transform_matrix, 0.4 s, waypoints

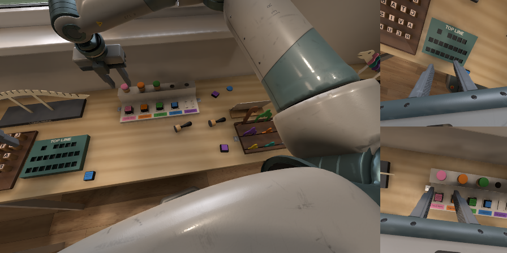R 627 75 154, 29 -6 -95, -20 -98 -1, 50. L 445 401 185, 0 -1 -100, 30 -95 1, 50. Base. Camera 120 -22 548, 49 -19 -85, -35 -94 0
right matrix: 0.934 -0.205 0.293 0.627 -0.197 -0.979 -0.056 0.075 0.299 -0.006 -0.954 0.154; gripper: 0.050
left matrix: 0.954 0.301 0.002 0.445 0.301 -0.954 -0.007 0.401 0.000 0.007 -1.000 0.185; gripper: 0.050
base: 0.000 0.000 0.000

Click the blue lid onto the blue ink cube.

right matrix: 0.933 -0.208 0.293 0.625 -0.197 -0.978 -0.068 0.075 0.301 0.006 -0.954 0.155
left matrix: 0.954 0.301 0.007 0.443 0.301 -0.954 -0.003 0.401 0.005 0.005 -1.000 0.186
base: -0.065 -0.016 -0.006
